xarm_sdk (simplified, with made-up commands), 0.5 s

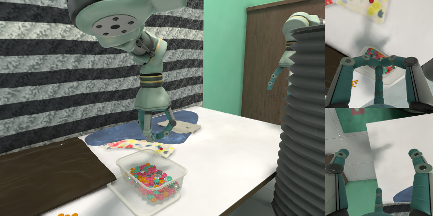R 509 -197 171, 0 0 -100, 36 93 0, 142, tips 0 -82 147, 71 41 147, -71 41 147. L 443 401 100, -1 0 -100, -11 -99 0, 8, tips 0 12 132, 10 -6 132, -10 -6 132. Camera -76 581 335, 90 -36 -26, -38 -92 -4
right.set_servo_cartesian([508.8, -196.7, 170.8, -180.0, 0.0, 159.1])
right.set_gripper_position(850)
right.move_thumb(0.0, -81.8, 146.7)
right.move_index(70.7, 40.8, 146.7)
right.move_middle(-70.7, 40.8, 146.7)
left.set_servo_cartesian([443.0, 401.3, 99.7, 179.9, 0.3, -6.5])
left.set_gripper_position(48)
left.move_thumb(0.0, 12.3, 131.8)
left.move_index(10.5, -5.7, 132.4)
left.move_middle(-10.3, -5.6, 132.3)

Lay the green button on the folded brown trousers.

right.set_servo_cartesian([508.8, -196.6, 170.8, -180.0, 0.0, 159.1])
left.set_servo_cartesian([469.5, 536.6, 98.5, 179.9, 0.3, 7.0])
left.set_gripper_position(0)
left.move_thumb(0.0, 10.1, 130.1)
left.move_index(6.5, -4.0, 129.2)
left.move_middle(-6.5, -3.8, 130.1)
